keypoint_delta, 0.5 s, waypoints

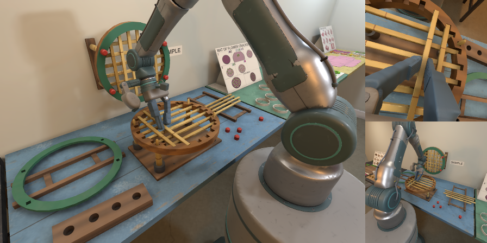R -75 386 572, 30 86 -41, -78 -3 -63, 12. Base. Camera 516, 0 54 84, 100 0 0

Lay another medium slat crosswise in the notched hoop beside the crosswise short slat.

R500501500512501510488500491 B500500500
